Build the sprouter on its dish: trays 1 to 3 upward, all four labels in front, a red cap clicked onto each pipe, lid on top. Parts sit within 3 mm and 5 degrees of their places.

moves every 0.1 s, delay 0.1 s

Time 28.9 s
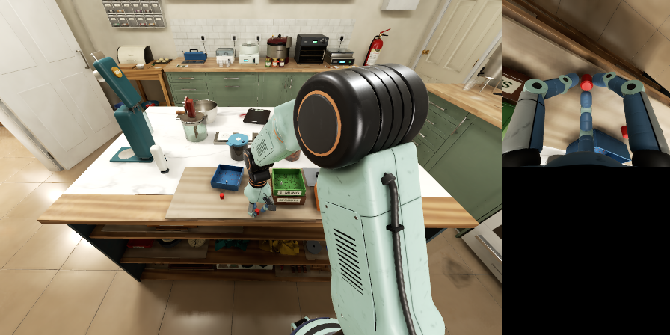C542 R504647360500600500400500502023t500479646i516509647m483510646e527522303

Ri496498500m503498501
Rt500505500i495497500m504498500
Rt500501500i499500500m504498500
Rt500502499i498498499m502499499
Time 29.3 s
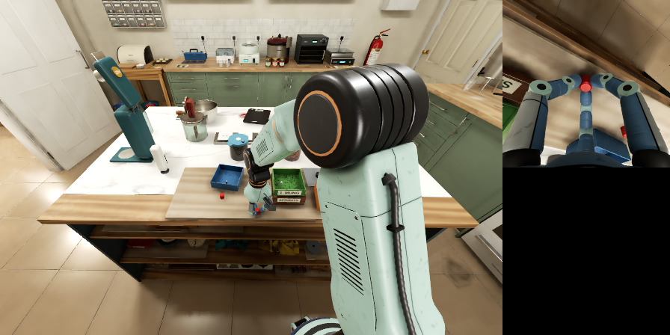C542 R504647360500600500400500502015t500484647i513508647m486508647e527522303

Rt500506497i492495495m507496496
Rt500509496i489493494m510494495
Rm509495495
hold
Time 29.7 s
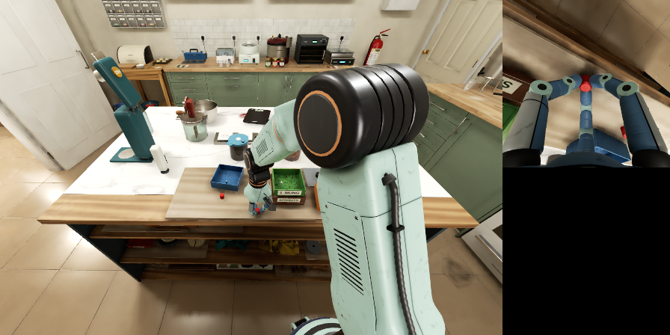C542 R504647360500600500400500502013t500484647i512507647m487507646e527522303

hold
R500488501
R502475502
R507465507
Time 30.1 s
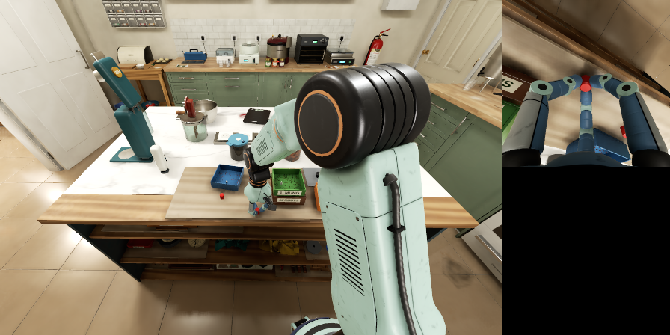C542 R504643360500600500400500502013t500485646i512507647m488507646e529520300

R512462512
R519464519
R525470526t500509496i488493494m510493494
R530479531t500510495i487493492m512493493
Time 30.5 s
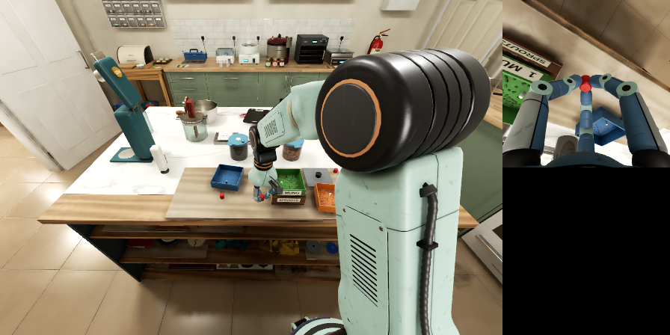C542 R510629365500600500400500502013t500485646i512507647m488507646e532518296

R532488533500500500500t500511495i486492492m512492493
R530496531i487492492
R528500528t500509496i489493494m511494494
R522502522t500510495i488493493m512493493
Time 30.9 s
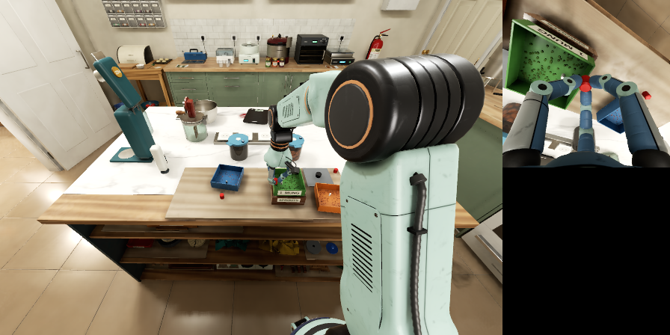C542 R523623379500600500400500502012t500485646i511507646m487507646e536520302

R515503515t500507496i491495495m509495495
R507502507
hold
hold
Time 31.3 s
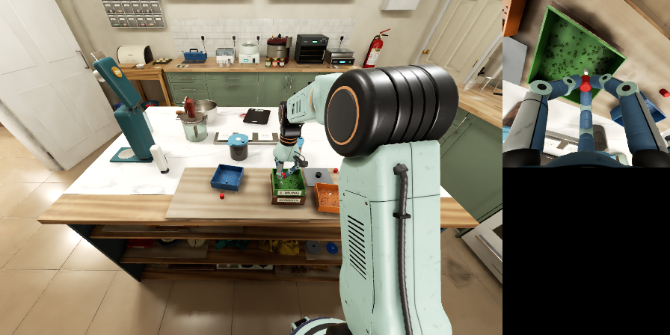C542 R530624386500600500400500502013t500484646i512507646m487507646e538523307

hold
hold
R499508501
R498516501
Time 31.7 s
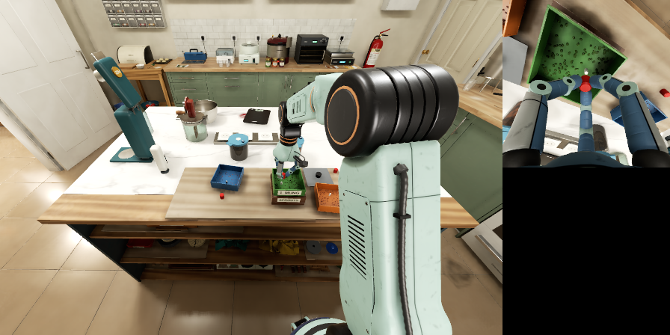C542 R530624386500600500400500502013t500484646i512507646m487507646e538524308

R498517500
R499513500
R500511500
R500509500
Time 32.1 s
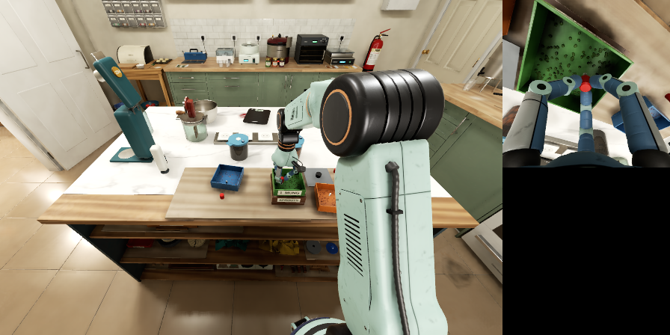C542 R529630386500600500400500502013t500484646i512507646m487507646e537525310

R500506500
hold
hold
hold
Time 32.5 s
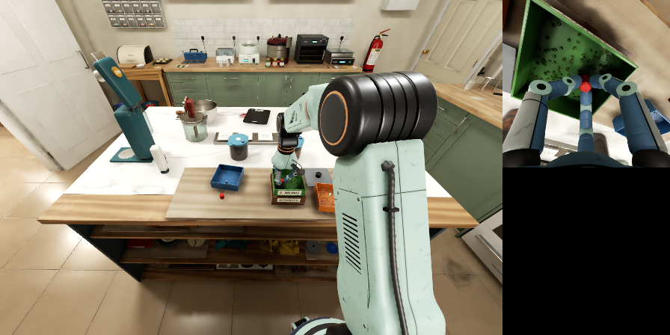C542 R529633386500600500400500502013t500484646i512507646m487507646e537526311

R500501500t500513494i484490490m515491491
R500503500t500520489i476485482m524486483
R500506500t500522487i473484479m526485480
R500508500
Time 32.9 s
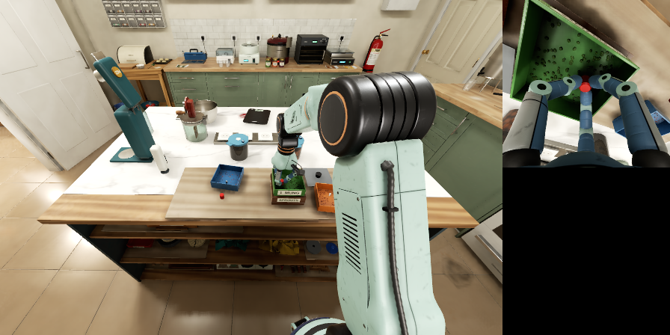C542 R529634386500600500400500502011t500485646i511506646m489507645e537526311

R500510500t500525485i470484476m528483477
R500513500t500527483i467482472m530481474
R500514500t500530481i465481468m534480470
R500514500
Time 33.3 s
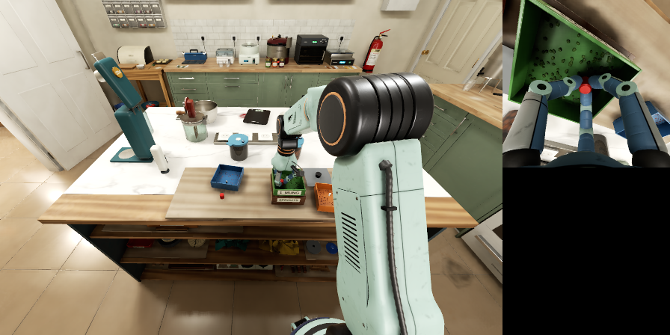C542 R529635386500600501400500502010t500485645i511505645m489506644e537527312

hold
hold
hold
R500505501
R500499501
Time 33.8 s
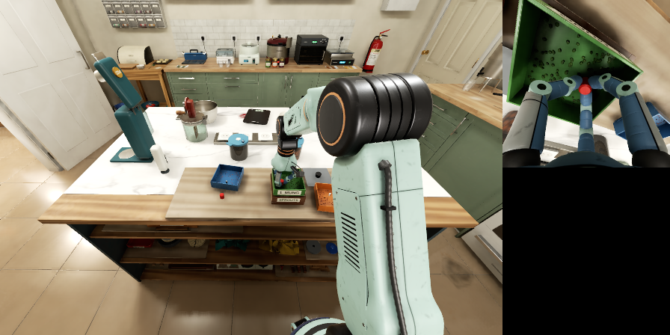C542 R529635386500600501400500502010t500485645i511505645m489506644e537527312

R500497500
R500496500
Rt500528482i467482472m532482473
Rt500523487i473485480m526485481
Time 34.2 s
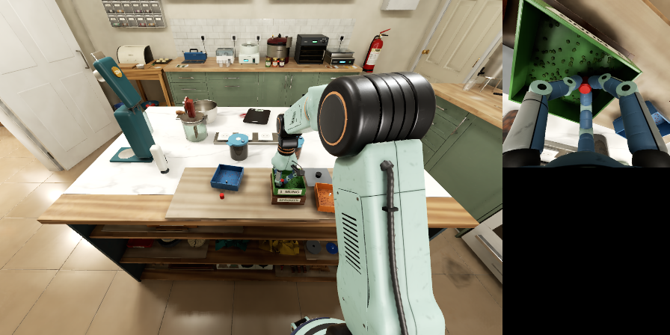C542 R530634386500600500400500502010t500485646i511505645m489506645e537526311

Rt500522488i474486481m525485482
hold
Rt500522487
R500501500
R500502499t500517491i479489486m520489487
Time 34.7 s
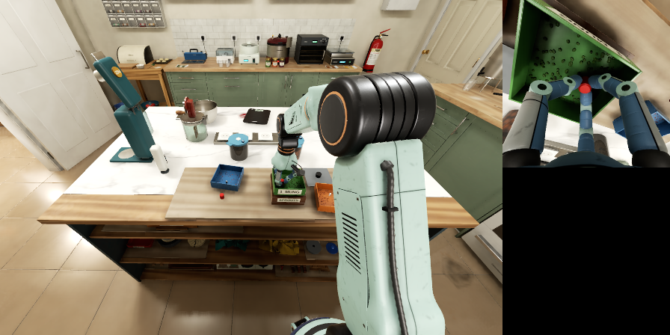C542 R530634386500600500400500502011t500485646i511505645m489506645e537526311

Rt500506497i492496496m507496496
Rt500499500i501500500m499500500
Rt500497500i502501500m497501500
Rt500495500i504502500m496502500
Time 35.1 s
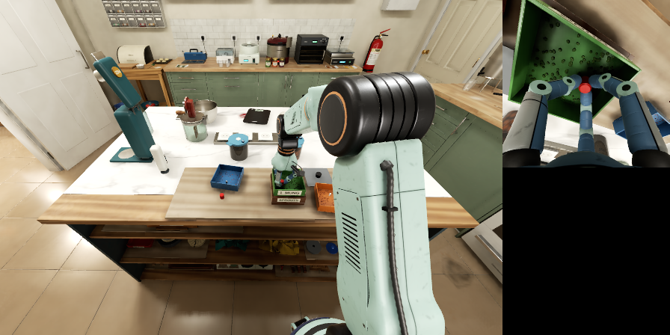C542 R530634386500600500400500502013t500484646i512506646m488507645e537526311

Rt500495500i506504500m495503501
Rt500497500i505504500m495503501
Rm497502501
hold
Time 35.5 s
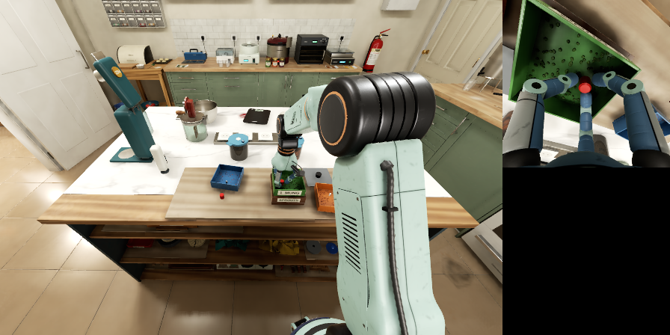C542 R530634386500600500400500502026t500478646i518510646m482510646e537526311

hold
R500487500
R500473500501500500500
R503466498506501500500
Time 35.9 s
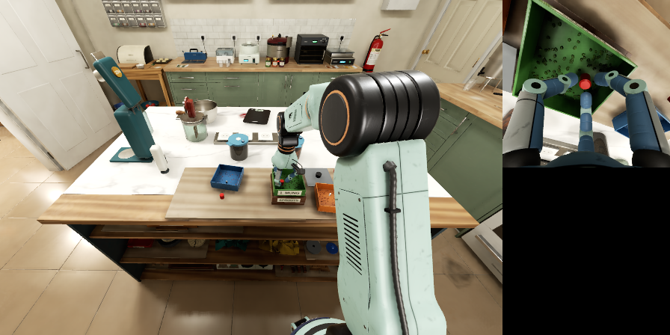C542 R530629386500600501400500502027t500478646i519510646m481510646e537524308

R509465496512502499500
R522471493515502499500
R534481490516502499500t500494500i506504500m494504500
R543494488514503499500t500482500i516510500m484510500
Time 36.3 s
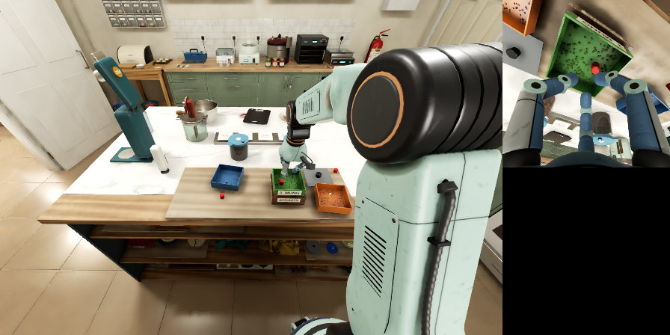C542 R539616384502598522400500505029t500477646i520511646m480511647e541515293

R548505488510503500500t500471500i525515500m475515500
R549514488503503500500t500465500i531518500m469518500
R547519489497503500500t500461500i534519500m466519500
R544523491491503501500t500464498i531518498m468519497
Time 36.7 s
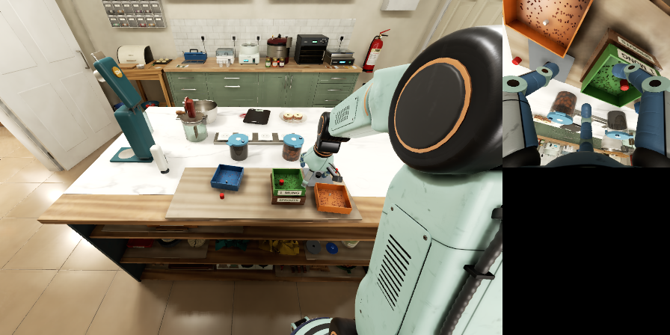C542 R557619379502596529400500509093t500444647i547527647m453527648e544513288

R541525492486503502500t500478497i522513497m478513496
R534523494485502501500t500490497m488507497
R527521495486502501500t500496499
R518516497489502500500
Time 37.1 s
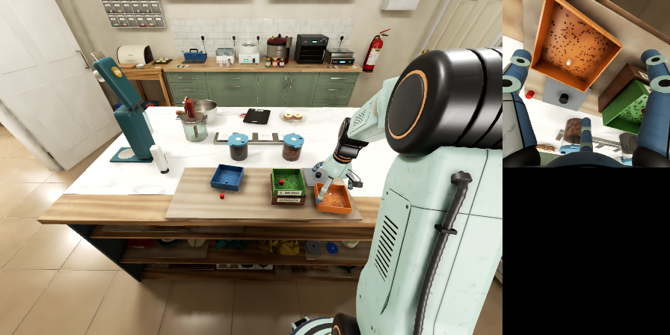C542 R574630375500600510401499513142t500415645i574543645m426543644e551518298

R512511498492501500500t500499500
R506505499t500501500
hold
hold
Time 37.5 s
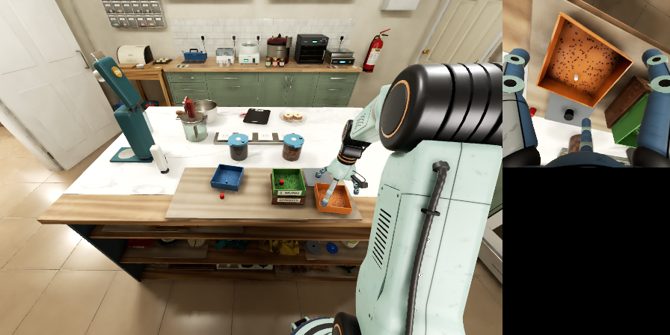C542 R579634374500600500401500514142t500414645i574543645m425543644e555522306

hold
R501510500
R501520500t500505502i496498502m505497502
R501522500500499500500i495497502m506496503
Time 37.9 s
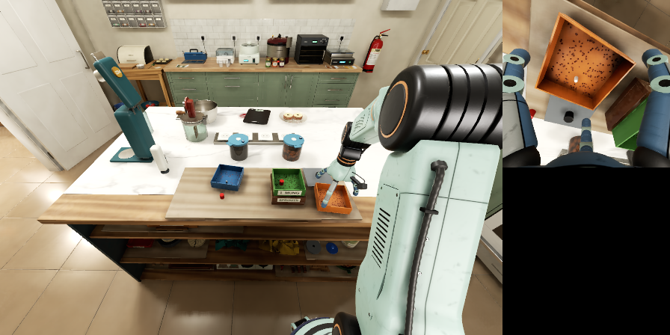C542 R579638374500600500401500514142t500415645i574543645m426543645e555524308

R500518500i497498502m504498502
R500510499t500504502i495497503m505497503
Rt500501500i500500501m500499500
R500500500t500501500i494496502m506497502
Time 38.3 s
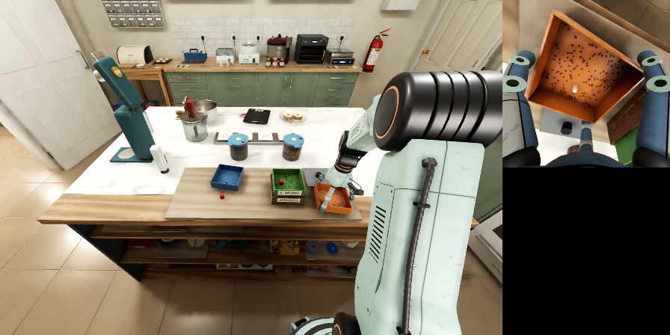C542 R579643374500600500401500513142t500420647i569540647m431540647e556525310

Rt500504501i489494503m510494503
Rt500508503i485491504m515492504
Rt500508503i485492504m515492504
Rt500507502
Ri485494503
hold
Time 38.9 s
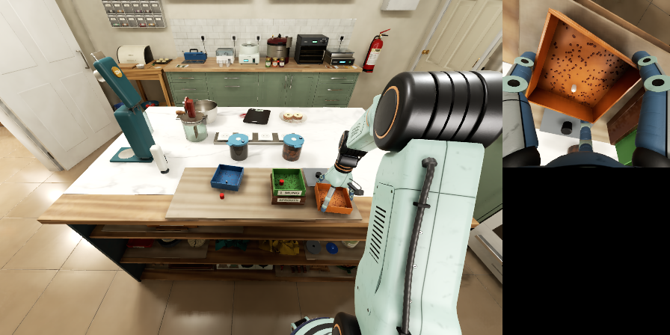C542 R579643374500600500401500513136t500423648i566536648m433536648e556525310

hold
R500490500500503500500m515494504
R500479500500507500500
R500474500500512500500
R499473500499516500500
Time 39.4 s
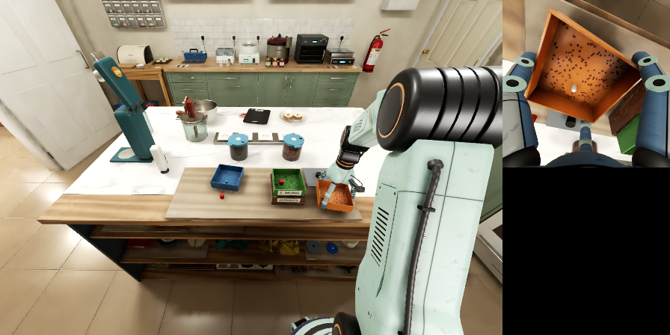C542 R579637374500600500402500521136t500423648i566536648m433536648e555524308

R497473501499518500500
R494474502500518500500
R489476503500519500500
R485478505500519500500
